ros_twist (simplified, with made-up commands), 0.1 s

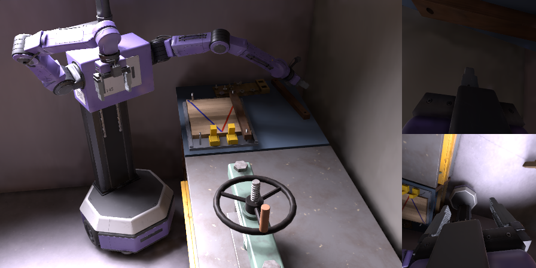R 470 -185 460, 0 0 -100, 0 -100 0, 94. L 458 862 130, 27 75 -60, -94 34 0, 0. Base. Camera 1719 -731 1197, -66 49 -57, 60 80 -1

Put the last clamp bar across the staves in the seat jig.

right_twist: {linear: {x: 0.000, y: 0.000, z: 0.000}, angular: {x: 0.00, y: 0.00, z: 0.00}}
right_gripper: {position: 0.094}
left_twist: {linear: {x: 0.002, y: 0.001, z: -0.007}, angular: {x: 0.00, y: 0.00, z: 0.00}}
left_gripper: {position: 0.001}
cmd_vel: {linear: {x: 0.000, y: 0.000}, angular: {z: 0.00}}
